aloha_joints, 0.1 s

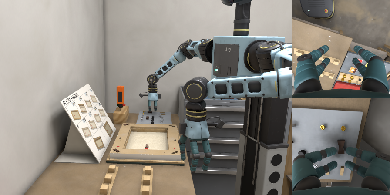R joints 66 97 -111 75 -71 48 -107, 247 -650 9, 0 0 -100, -24 -97 0, 17, tips 19 -16 109, 19 17 109, -19 16 109, -19 -17 109. L joints 66 81 -79 119 -99 81 129, 391 336 137, 0 0 -100, 0 100 0, 59, tips 18 38 131, 19 -38 131, -19 -38 131, -19 38 131. Torso joints 805. Base. Camera 716 1031 503, -24 -95 -22, -97 24 1
[1.157, 1.406, -1.378, 2.074, -1.731, 1.416, 2.245, 0.53, 0.018, 0.038, 0.131, 0.019, -0.038, 0.131, -0.019, -0.038, 0.131, -0.019, 0.038, 0.131, 1.148, 1.691, -1.941, 1.300, -1.241, 0.837, -1.862, 0.15, 0.019, -0.016, 0.109, 0.019, 0.017, 0.109, -0.019, 0.016, 0.109, -0.019, -0.017, 0.109, 0.805, 0.000, 0.000, 0.000]

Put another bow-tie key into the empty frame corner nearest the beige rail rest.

[1.157, 1.406, -1.378, 2.074, -1.731, 1.416, 2.245, 0.53, 0.018, 0.038, 0.131, 0.019, -0.038, 0.131, -0.019, -0.038, 0.131, -0.019, 0.038, 0.131, 1.133, 1.666, -1.964, 1.278, -1.210, 0.806, -1.871, 0.16, 0.019, -0.016, 0.109, 0.019, 0.017, 0.109, -0.019, 0.017, 0.109, -0.019, -0.017, 0.109, 0.805, 0.000, 0.000, 0.000]
